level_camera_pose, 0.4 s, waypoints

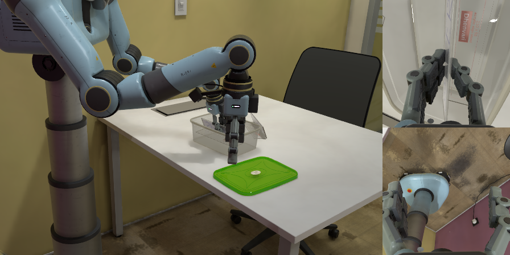R 105 377 854, 0 100 0, -14 0 -99, 104. L 136 578 1528, 24 95 22, -70 33 -64, 4. Camera 647, 1 35 94, 100 -2 0
R526594463500600500486500401104 L534644632524595522430533436004

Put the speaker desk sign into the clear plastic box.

L534653632525594522430533436016
